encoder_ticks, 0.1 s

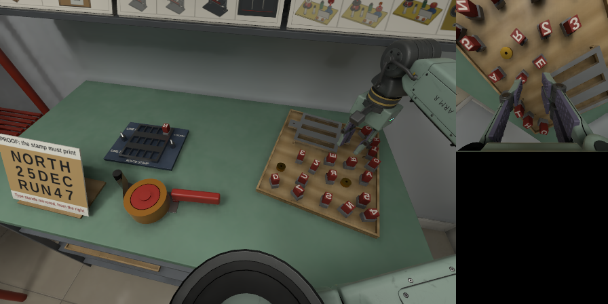R joints 74 102 -85 92 -78 95 -115, 705 -245 900, 0 0 -100, 72 70 0, 34. Torso joints 614. Base. Head 12 49. Camera 232 16 1340, 64 14 -76, 21 -98 0
2894,3204,1085,3097,1161,3124,737,34,614,0,0,2048,2185,2611

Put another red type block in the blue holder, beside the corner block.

2911,3194,1078,3021,1141,3133,594,34,614,0,0,2048,2185,2610
